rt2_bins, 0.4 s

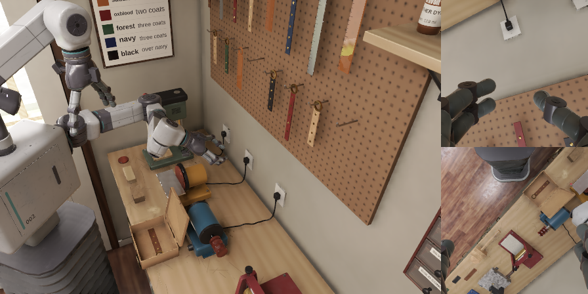R 338 38 775, 0 0 -100, 0 100 0, 126, tips 0 -75 146, 12 74 147, -12 74 147. L 574 386 458, 68 48 -56, -39 88 27, 40, tips 0 29 146, 12 -28 147, -12 -28 147. Camera 891 -556 1232, -26 76 -60, 94 33 1

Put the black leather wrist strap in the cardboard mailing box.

0 128 128 128 128 128 128 0 128 128 128 128 128 128 128 128 128 154 169 168 135 76 149 174 128 128 128 128 128 128 128 128 128
